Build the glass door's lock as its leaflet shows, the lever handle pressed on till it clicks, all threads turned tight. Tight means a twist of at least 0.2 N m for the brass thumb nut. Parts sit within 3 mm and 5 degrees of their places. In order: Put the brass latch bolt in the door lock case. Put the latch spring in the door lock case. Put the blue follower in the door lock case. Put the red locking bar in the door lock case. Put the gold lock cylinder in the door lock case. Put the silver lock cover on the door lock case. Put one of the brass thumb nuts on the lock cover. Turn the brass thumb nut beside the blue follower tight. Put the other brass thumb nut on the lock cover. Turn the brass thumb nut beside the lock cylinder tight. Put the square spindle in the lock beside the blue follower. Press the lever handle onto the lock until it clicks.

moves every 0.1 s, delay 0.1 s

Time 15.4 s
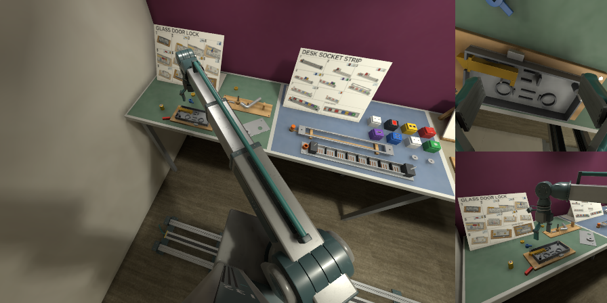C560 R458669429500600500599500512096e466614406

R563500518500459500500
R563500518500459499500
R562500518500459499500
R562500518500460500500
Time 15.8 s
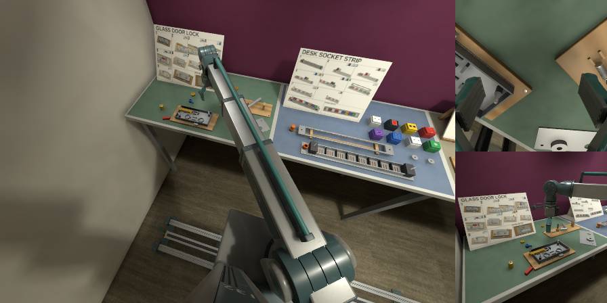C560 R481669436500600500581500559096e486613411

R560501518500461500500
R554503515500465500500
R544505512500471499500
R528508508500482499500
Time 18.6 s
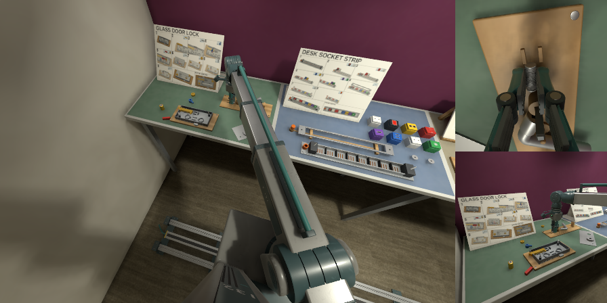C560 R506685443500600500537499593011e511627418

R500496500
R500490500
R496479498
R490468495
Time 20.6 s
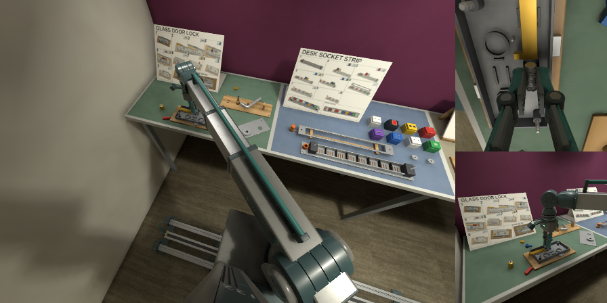C560 R454678420500600500529500596011e466621398

hold
R500501500
R500502500
R500506500
R500508500
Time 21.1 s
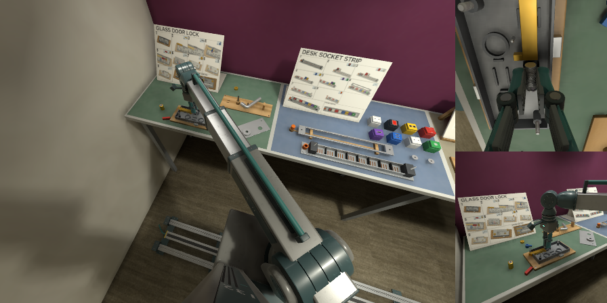C560 R454679420500600500529500596011e466622398

R500510500
R500508500
R500505500
hold
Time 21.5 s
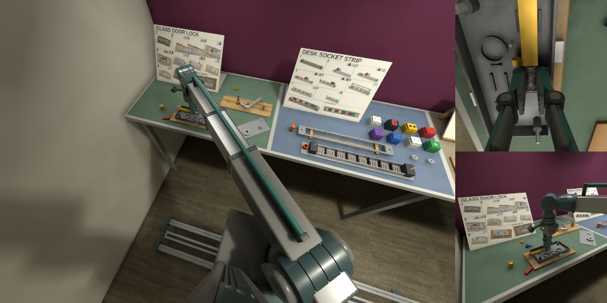C560 R454682420500600500529500596011e466624398

hold
R500500500500499500510
R500500500500499500504
hold
hold
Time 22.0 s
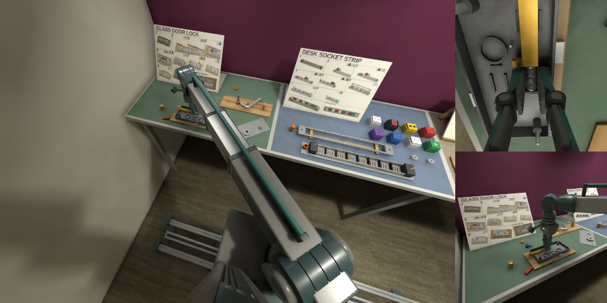C560 R454682420500600500528500596017e466625398

hold
hold
hold
hold
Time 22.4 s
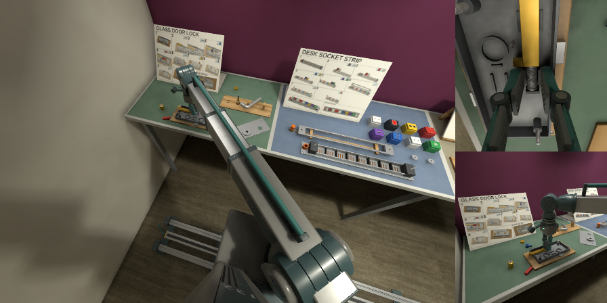C560 R454682420500600500528500596019e466625398

R500499500
R500492500
R499482503500502500500
R495472514500508500500
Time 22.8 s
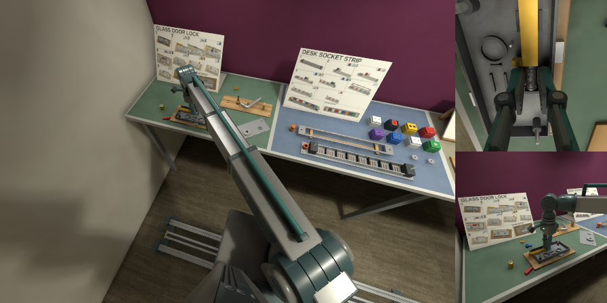C560 R454681420500600500528500596015e466624398

R490469529500516500500
R484477546500525500500
R480487556500531500500
R480498556500531500500
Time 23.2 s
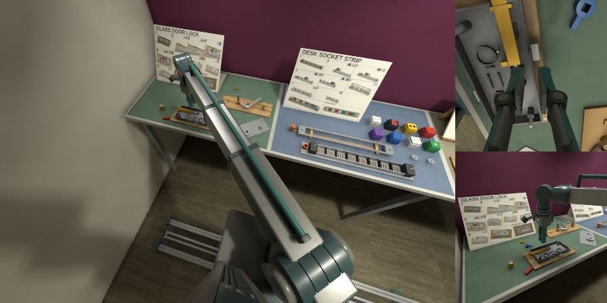C560 R451671428500600500544500590015e462615406

R483503548500527500500
R489508531500518500500
R495510515501509500500
R498509505
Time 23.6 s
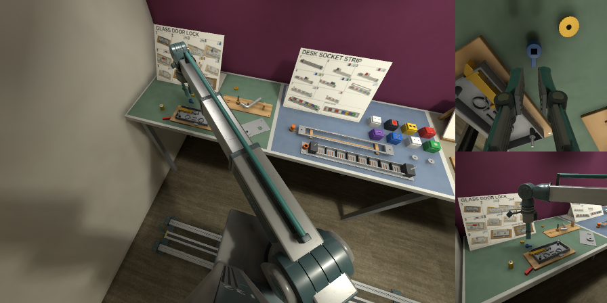C560 R445672446500600499571500570015e456615424

hold
R500501500
hold
hold
R500507500500500500519
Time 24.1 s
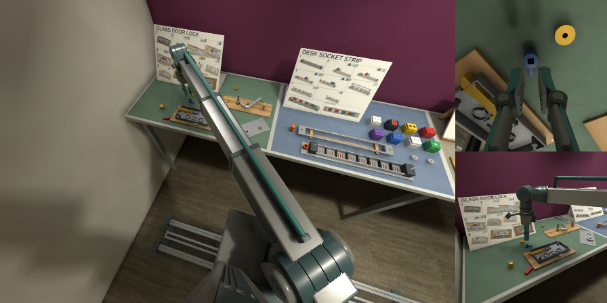C560 R444674447500600500573500568015e455618424

R500515500
R500525500
R500528500
R500525500
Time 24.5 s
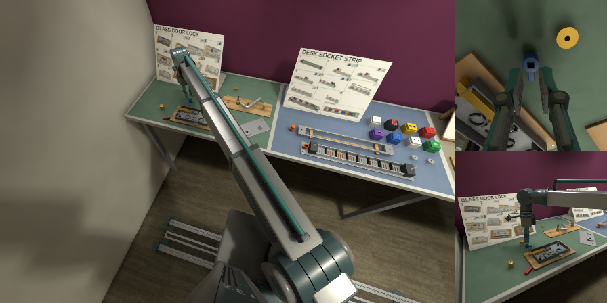C560 R444680447500600500573500568028e456624424

R500518500
R500509500
hold
hold
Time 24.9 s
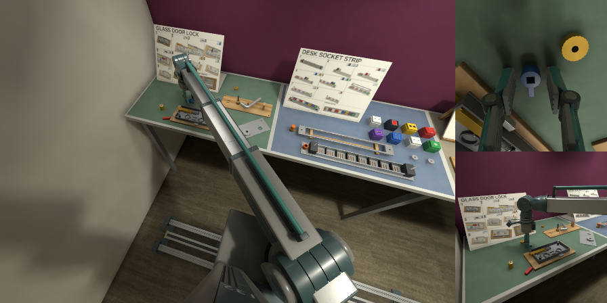C560 R444685447500600500573500568034e456628424

hold
R500500500500500500466
hold
hold
hold
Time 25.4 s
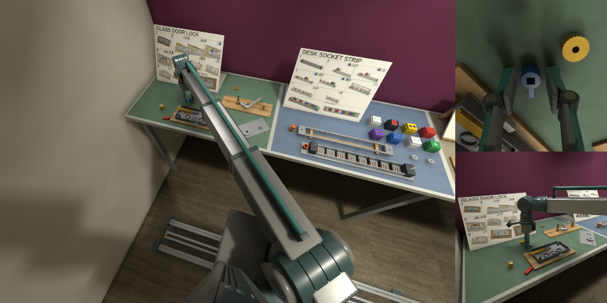C560 R444686447500600500573500568024e456628424

hold
hold
R500499500
R500492500
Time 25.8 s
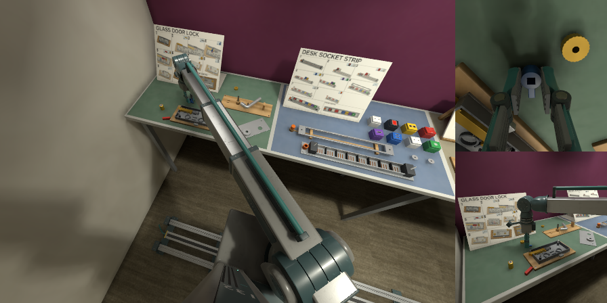C560 R444686447500600500573500568021e456628424

R500482499500498500500
R500466495500491500500
R500456489500481500500
R500460480500466500500
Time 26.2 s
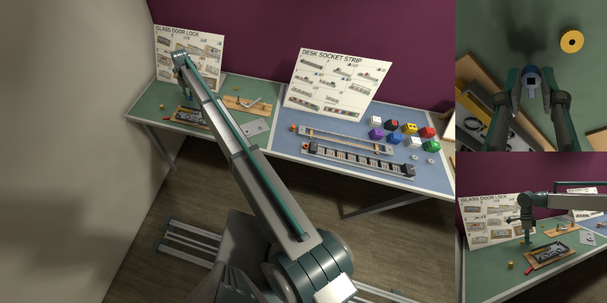C560 R444676445500600500566500575021e456619423

R500472473500453500500
R499486468500444500500
R499494467500441500500
R499498466500440499500
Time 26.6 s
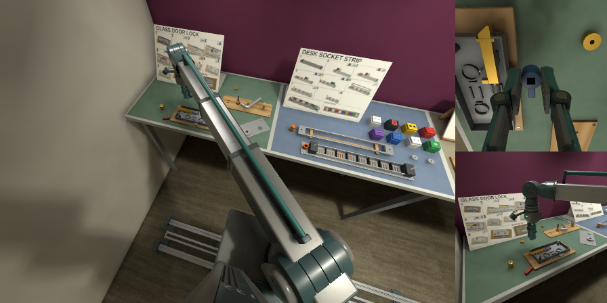C560 R444668435500600500509500600021e456613413

R500500466500440499500
R500500466500440500500
R500501467499440500500
R500503467499441500500
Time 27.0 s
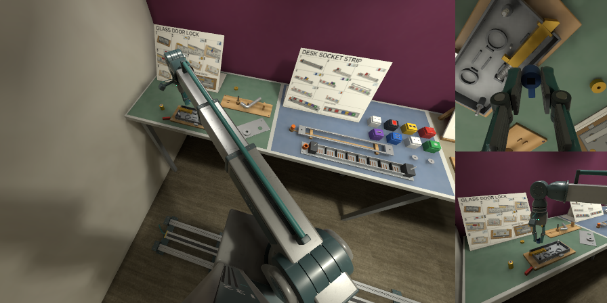C560 R444668423500600500439500580021e457613401

R499508469500444500500
R500516475500456500500
R500523484500471500500
R500522492500485500500
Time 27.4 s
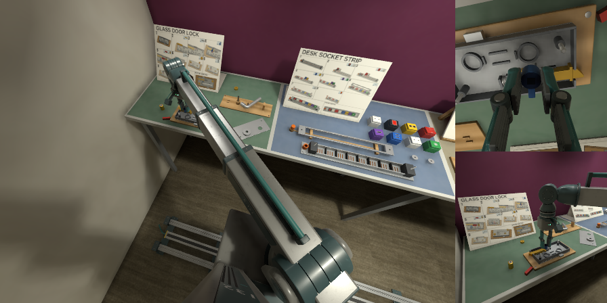C560 R444673414500600500406500534021e457617392

R500517497
R500508499
hold
hold
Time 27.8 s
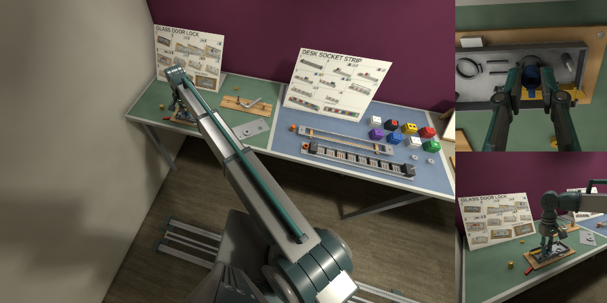C560 R444678413500600500404500529021e457621391

hold
R500501500500499500500
R500503500
R500506500
R500508500
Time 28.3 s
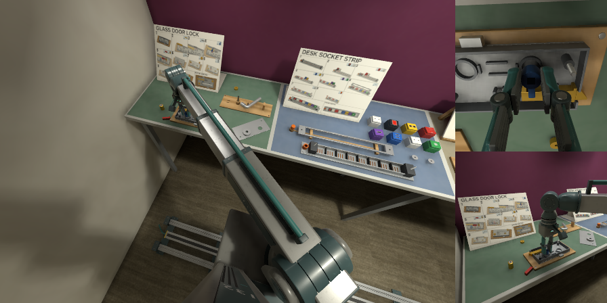C560 R444678413500600500404500528021e457621391

R500509500
R500509500
hold
hold
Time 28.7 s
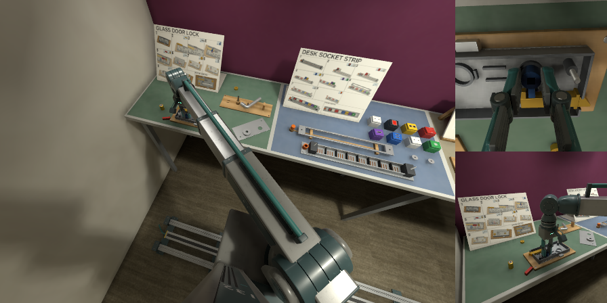C560 R444681413500600500404500528021e457624391

hold
R500500500500500500510
R500500500500500500506
hold
hold
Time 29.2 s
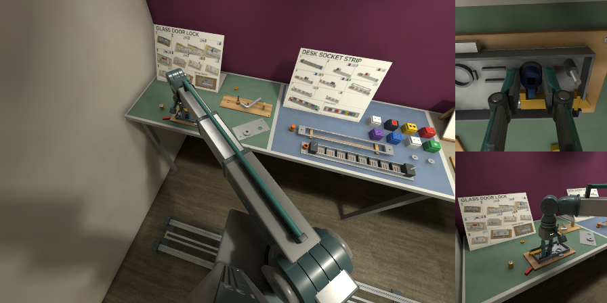C560 R444682413500600500404500528027e457624391

R500499500
R500492500
R499483500
R496469499500504500500
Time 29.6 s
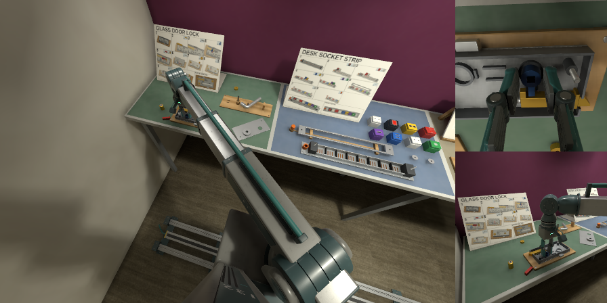C560 R444680413500600500404500528027e457624391

R491461499500511500500
R477466500500526500500
R463478500500541500500
R453490501500552500500
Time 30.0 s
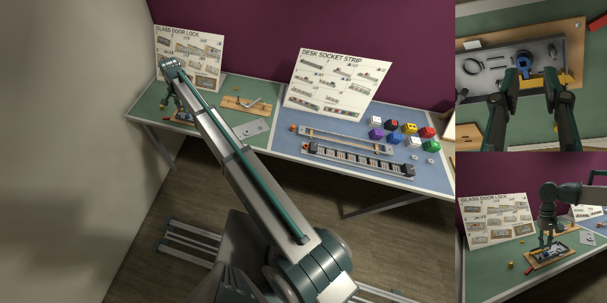C560 R437668413500600500415500553027e450612392

R451497500500556500500
R451500500500556500500
R454502500500553500500
R465510500500541500500
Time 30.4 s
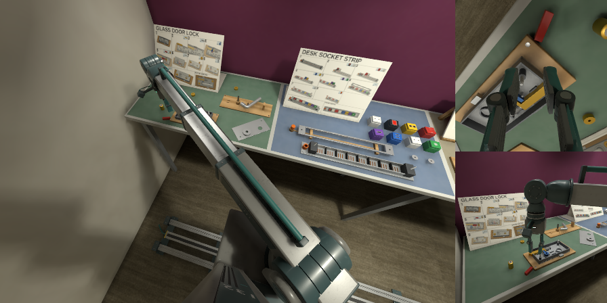C560 R420667413501600500467500595027e434611393

R478518500500526501500
R490521500500513501500
R497517500
R499510500
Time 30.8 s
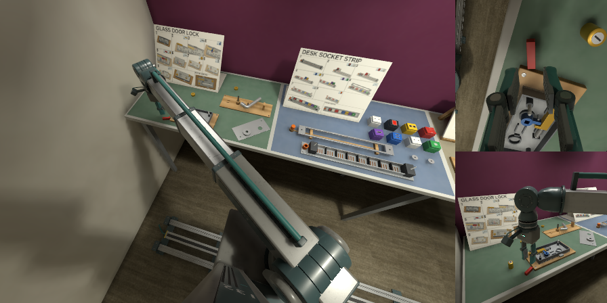C560 R414672413500600500490500600027e429615393

hold
R500501500
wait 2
R500507500500500500497
R500515500
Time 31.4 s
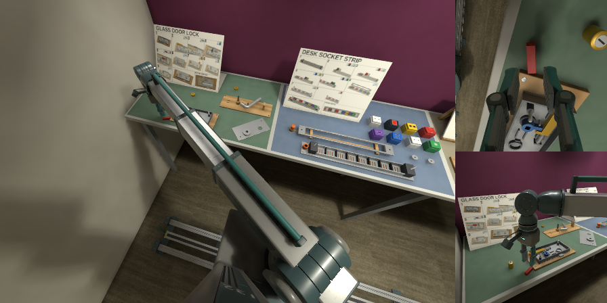C560 R414674413500600500491500600027e429618393

R500525500
R500528501
R500525500
R500518500
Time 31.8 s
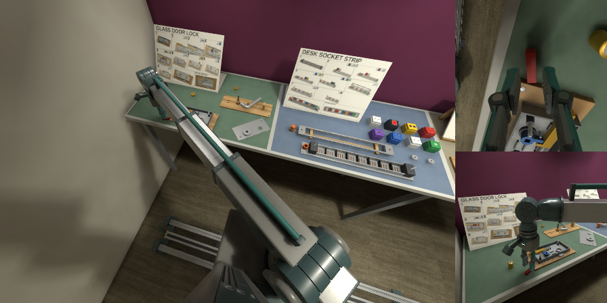C560 R414681413500600500491500600024e429624393

R500510500
hold
hold
hold
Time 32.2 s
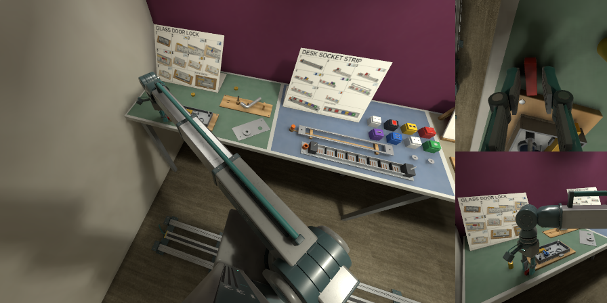C560 R414686413500600500491500600024e429628393

R500500500500500500476
hold
hold
hold
hold
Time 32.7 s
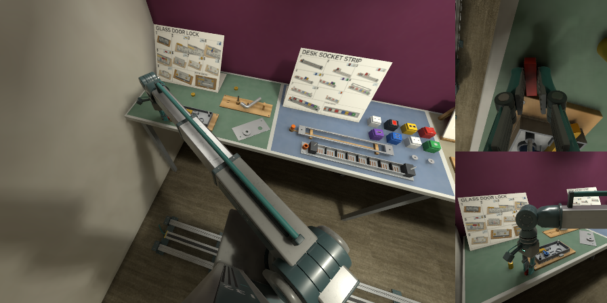C560 R414686413500600500491500600012e429628393

hold
R500498500
R501492500
R502483500
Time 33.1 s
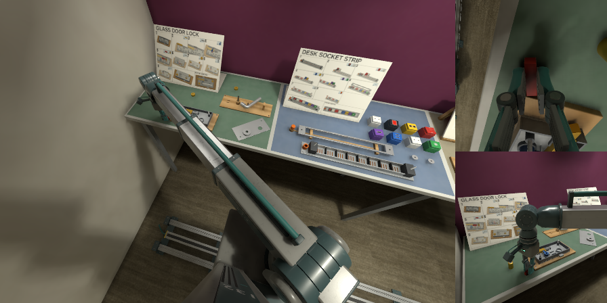C560 R414686413500600500491500600011e429628393

R508470499500502500500
R516461499500505500500
R533461497500509500500
R548469496500513500500
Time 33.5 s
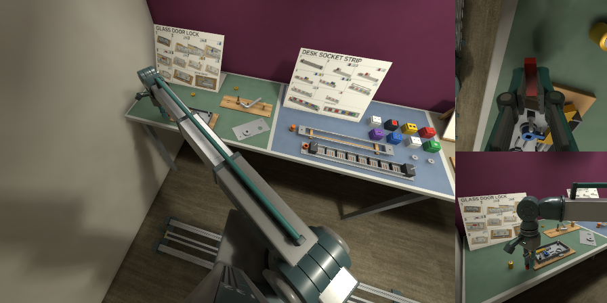C560 R418675412500600500494500600011e435617392

R560482495500516500500
R564493495500518500500
R564503495499518500500
R559509496500517499500
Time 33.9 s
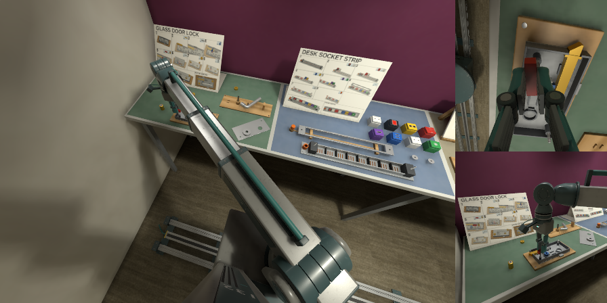C560 R438669411500600500514500599011e455614389

R544517497500513499500
R527522498500508499500
R513521499
R505515500
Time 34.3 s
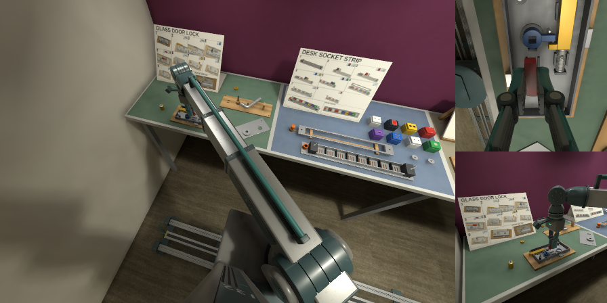C560 R452674410500600500528500596011e465618388

R501507500
R500503500
hold
hold
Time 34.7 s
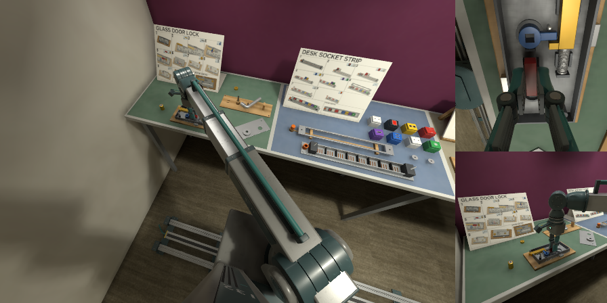C560 R454678410500600500529500596011e466621388

hold
R500501500
R500502500
R500506500
R500508500
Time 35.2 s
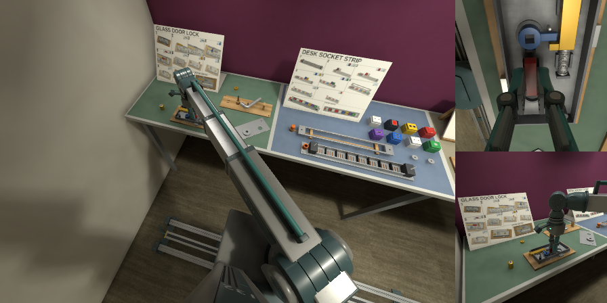C560 R454679410500600500529500596011e466622388

R500510500
R500508500
R500505500
hold
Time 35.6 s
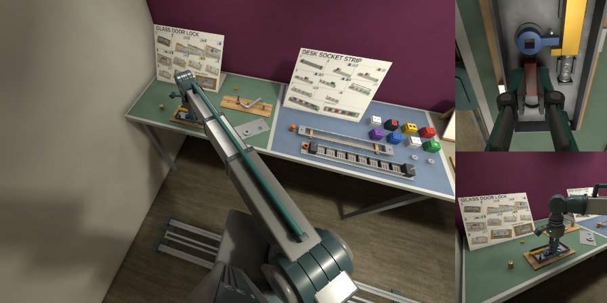C560 R454682410500600500529500596011e466625388

hold
hold
R500500500500500500510
R500500500500500500508
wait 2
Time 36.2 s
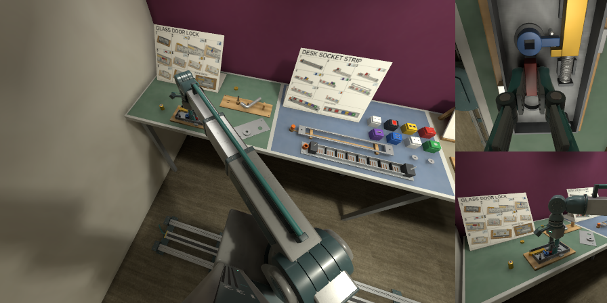C560 R454682410500600500529500596019e466625388

hold
hold
R499495500
R499486500
R494474503500502500500
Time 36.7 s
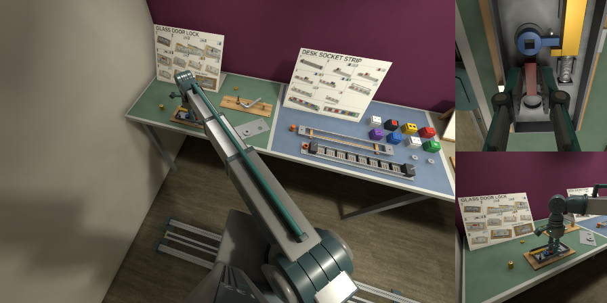C560 R454681410500600500529500596019e466625388

R484464507500505500500
R468464514500510500500
R452473521500515500500
R441485527500518500500
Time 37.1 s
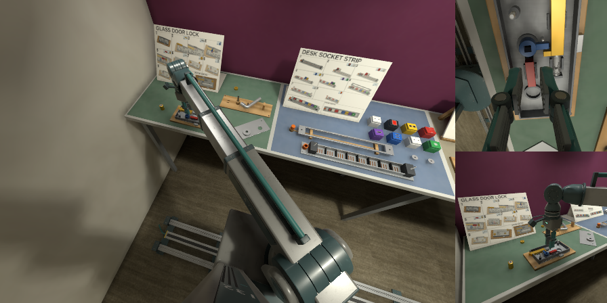C560 R446670413500600500536500593019e461615391

R437494529500519500500
R435498529500520500500
R435500529500520501500
R438502527500519501500
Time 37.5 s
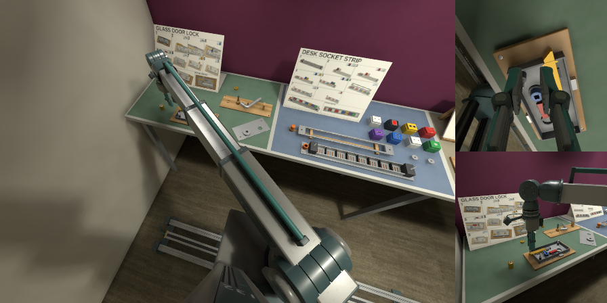C560 R421667424501600500560500580019e435612404

R446503524500517501500
R459506518500512500500
R477509511500507500500
R490510504
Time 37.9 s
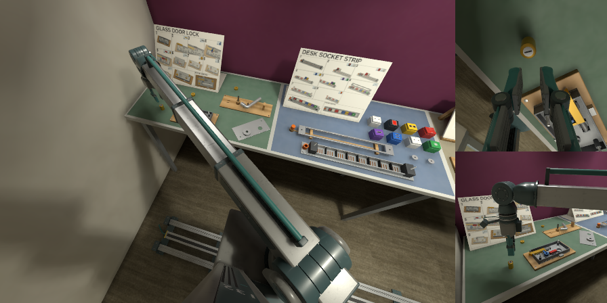C560 R405669432501600500572500569019e420613412

hold
hold
hold
hold
R500508501500500500517
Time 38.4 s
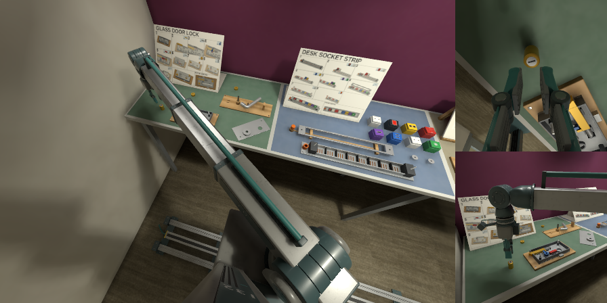C560 R405671432500600500573500569019e419615412

R501516501
R501525501
R500529500
R500525499
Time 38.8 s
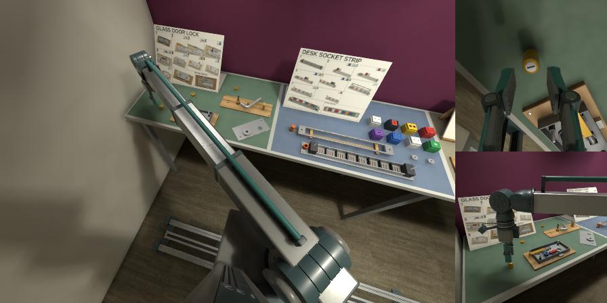C560 R405675432500600500573500569036e420619412

R500519500
R500510500
hold
hold
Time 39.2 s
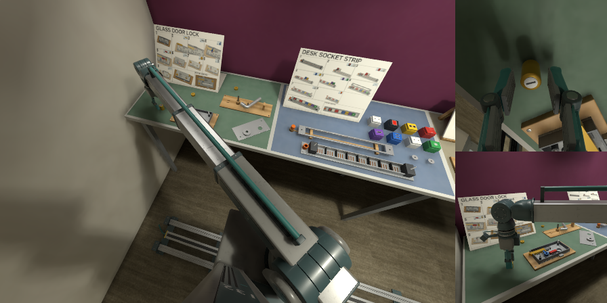C560 R405683432500600500573500569036e420626412

hold
R500500500500500500464
hold
hold
hold
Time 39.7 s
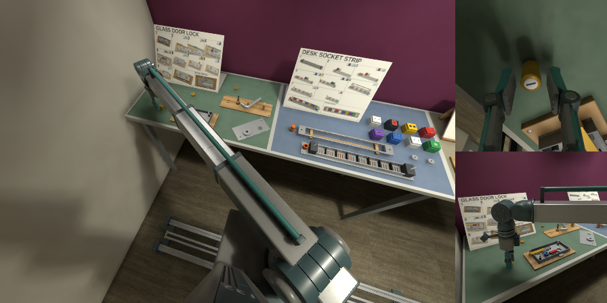C560 R405683432500600500573500569024e420626412

hold
hold
hold
hold
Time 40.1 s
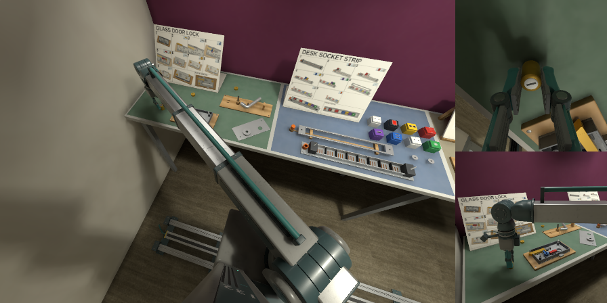C560 R405683432500600500573500569021e420626412

R500496500
R500488500
R504476498
R511464495500499500500
R523460490500497500500
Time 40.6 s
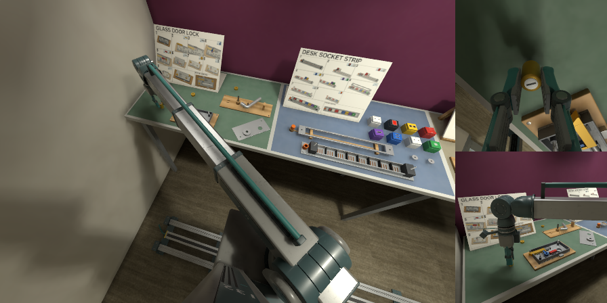C560 R406676431500600500573500569021e421619411

R538464484500495500500
R551475479500493500500
R559487475500492500500
R561495474500492500500
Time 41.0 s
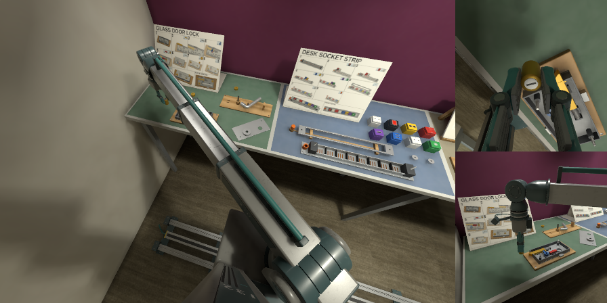C560 R419666426500600500568500573021e431611407

R561499473500492500500
R561500474500492500500
R561501474500491500500
R561504475500492499500
